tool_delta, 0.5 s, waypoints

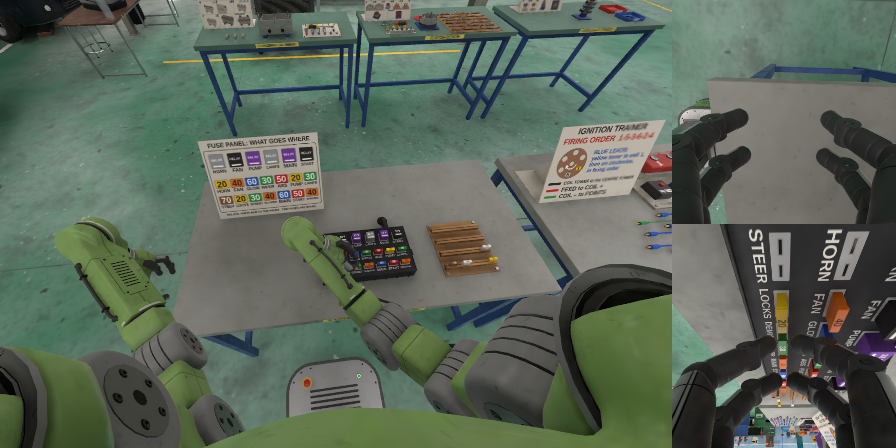R 50 722 338, 56 82 8, -13 0 99, 11, tips 18 -13 146, 18 13 145, -18 10 145, -18 -9 145. L -503 687 253, 0 100 0, -13 0 99, 60, tips 19 38 147, 18 -38 147, -18 -37 147, -18 38 146. Base. Head -7 56. Camera 817, 0 83 56, 100 0 0

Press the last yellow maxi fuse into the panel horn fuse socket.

R345491595500500500508t501495500i500503501m500506501r500494501 L499500500500500500501t500501500i500499500m500500500r500500500 B500500500
